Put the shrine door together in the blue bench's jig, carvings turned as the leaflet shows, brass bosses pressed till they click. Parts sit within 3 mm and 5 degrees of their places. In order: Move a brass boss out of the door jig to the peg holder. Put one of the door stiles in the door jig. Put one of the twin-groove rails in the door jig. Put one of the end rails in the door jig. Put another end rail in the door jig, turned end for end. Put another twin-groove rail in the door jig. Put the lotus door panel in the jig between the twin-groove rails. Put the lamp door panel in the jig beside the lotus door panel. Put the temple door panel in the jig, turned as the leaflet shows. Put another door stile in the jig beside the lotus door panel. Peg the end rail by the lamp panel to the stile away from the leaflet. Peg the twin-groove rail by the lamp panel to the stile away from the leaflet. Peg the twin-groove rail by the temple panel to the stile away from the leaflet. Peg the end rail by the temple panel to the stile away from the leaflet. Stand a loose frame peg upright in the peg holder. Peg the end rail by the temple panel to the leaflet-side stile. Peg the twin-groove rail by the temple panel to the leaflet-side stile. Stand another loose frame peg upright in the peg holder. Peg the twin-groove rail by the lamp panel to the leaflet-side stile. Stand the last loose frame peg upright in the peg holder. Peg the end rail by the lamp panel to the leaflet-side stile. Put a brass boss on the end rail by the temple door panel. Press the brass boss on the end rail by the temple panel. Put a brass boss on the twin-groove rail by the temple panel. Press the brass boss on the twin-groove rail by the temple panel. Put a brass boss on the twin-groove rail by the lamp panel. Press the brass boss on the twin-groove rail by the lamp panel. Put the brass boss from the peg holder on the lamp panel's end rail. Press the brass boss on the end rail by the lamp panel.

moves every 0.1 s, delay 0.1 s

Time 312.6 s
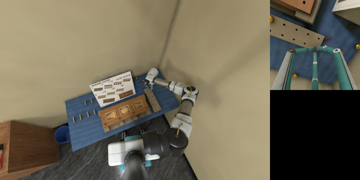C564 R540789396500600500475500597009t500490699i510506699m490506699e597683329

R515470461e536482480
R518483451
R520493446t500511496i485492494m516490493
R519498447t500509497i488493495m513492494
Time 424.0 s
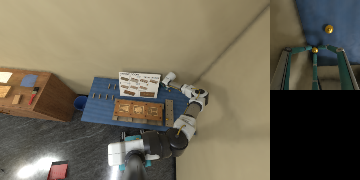C564 R585805410503598520426516435028t500479699i518510699m482510700e608682322

Rt500503500i496498500m504498500
Rt500504500m504498500
Rt500505500i496498500m504498500
Ri501500500m501500500
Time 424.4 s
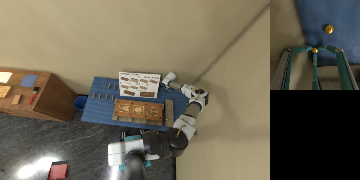C564 R585805410503598520426516435022t500483699i515509700m485509700e608682322

Rt500502499i495497498m505497498
hold
Rt500503499i493496498m506496498
Ri494497499
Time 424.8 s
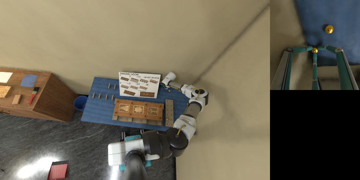C564 R585805410503598520426516435021t500483699i515508699m486508699e608682322

hold
hold
hold
R499489495
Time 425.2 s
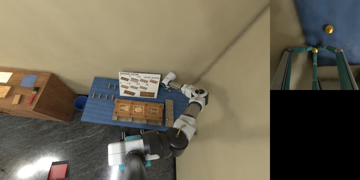C564 R585805410503598520426516435021t500483699i515508700m486508699e608682322

R498480489
R497472473501499500500e525480484
R494471456500498500500e534477472
R493471443500497500500
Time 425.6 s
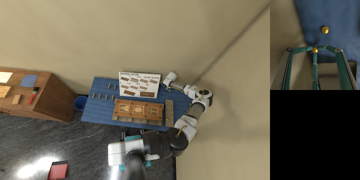C564 R585799405503598521426516434021t500483699i515508700m486508699e612678319

R492471438
R492470437500497500500
R491470437499497501500
R487471438499497501500
